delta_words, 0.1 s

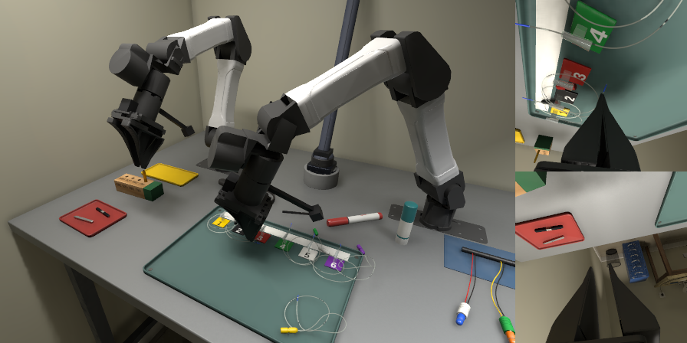R -264 283 599, -32 78 -53, 86 -1 -52, 19. L -15 394 474, -37 92 13, -28 2 -96, 0. Camera 422, 0 46 89, 100 1 0

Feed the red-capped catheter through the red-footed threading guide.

R right 0 tipaway 0 close 1 L left 7 up 3 near 1 ccw 6 tipright 1
